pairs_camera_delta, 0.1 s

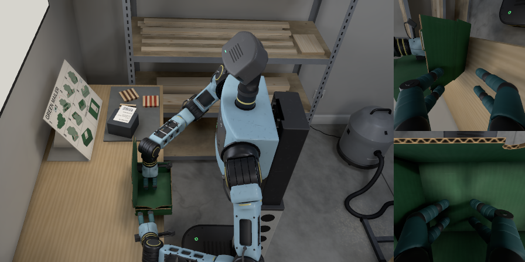R -200 224 1613, -6 71 70, 8 71 -70, 35, tips 19 -25 131, 19 26 131, -19 25 131, -19 -27 131. L -192 346 1399, -23 -19 95, 6 98 21, 55, tips 19 36 131, 19 -35 131, -19 -36 131, -19 36 131. Base. Camera 1324, 6 -71 -70

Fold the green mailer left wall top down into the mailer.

R: position x=+0 y=+5 z=+7 rotation rx=+0.2 ry=-0.1 rz=+0.2 grip=-3 thumb thumb_x=+0 thumb_y=-1 thumb_z=+0 index index_x=+0 index_y=-3 index_z=+1 middle middle_x=+0 middle_y=+1 middle_z=+0 ring ring_x=+0 ring_y=+2 ring_z=+0 | L: position x=-7 y=-34 z=+21 rotation rx=+0.5 ry=+2.1 rz=+6.4 grip=+11 thumb thumb_x=+0 thumb_y=+4 thumb_z=+0 index index_x=+0 index_y=-8 index_z=+0 middle middle_x=+0 middle_y=-4 middle_z=+0 ring ring_x=+0 ring_y=+5 ring_z=+0 | base forward=+0 left=+0 turn_left=+0.0
